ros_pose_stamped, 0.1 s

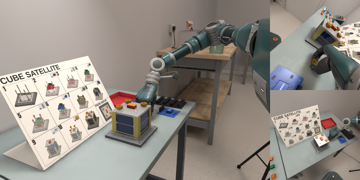R 454 -243 15, 1 1 -100, 27 96 1, 18, tips 15 30 124, 24 62 125, 6 63 125, -10 43 56, -22 42 51. Base. Camera 269 620 420, 26 -91 -31, -96 -27 -1
pose: {position: {x: 0.4542, y: -0.2426, z: 0.0149}, orientation: {x: 0.135, y: 0.991, z: 0.003, w: 0.002}}
gripper: {position: 0.0176}
thumb: {thumb_x: 0.0154, thumb_y: 0.0303, thumb_z: 0.1242}
index: {index_x: 0.0238, index_y: 0.0625, index_z: 0.1249}
middle: {middle_x: 0.0058, middle_y: 0.0634, middle_z: 0.1251}
ring: {ring_x: -0.0102, ring_y: 0.0433, ring_z: 0.0558}
little: {little_x: -0.0219, little_y: 0.0419, little_z: 0.0506}
base: {forward: 0.0000, left: 0.0000, turn_left: 0.000}

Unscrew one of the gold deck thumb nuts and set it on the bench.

pose: {position: {x: 0.4538, y: -0.2425, z: 0.0139}, orientation: {x: 0.134, y: 0.991, z: 0.003, w: 0.002}}
gripper: {position: 0.0223}
thumb: {thumb_x: 0.0154, thumb_y: 0.0272, thumb_z: 0.1242}
index: {index_x: 0.0239, index_y: 0.0655, index_z: 0.1250}
middle: {middle_x: 0.0058, middle_y: 0.0654, middle_z: 0.1252}
ring: {ring_x: -0.0105, ring_y: 0.0427, ring_z: 0.0561}
little: {little_x: -0.0212, little_y: 0.0414, little_z: 0.0509}
base: {forward: 0.0001, left: -0.0001, turn_left: 0.000}
